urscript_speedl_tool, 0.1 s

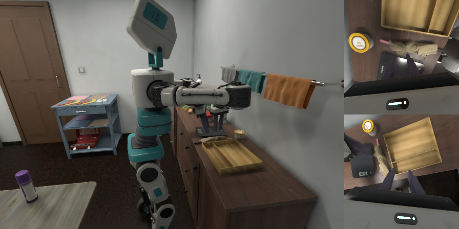R 201 416 877, 32 94 9, -22 17 -96, 46. L 319 509 1059, 0 100 0, -88 0 -48, 33. Base. Camera 588, -1 35 94, 100 2 0

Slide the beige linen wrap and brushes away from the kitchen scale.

speedl(in_tool([0.000, 0.000, 0.000, 0.00, 0.00, 0.00]), a=5) # right
rq_move(164) # right
speedl(in_tool([0.000, -0.023, 0.027, -0.01, 0.01, 0.71]), a=5) # left
rq_move(189) # left
set_base([0.000, 0.000, 0.00])
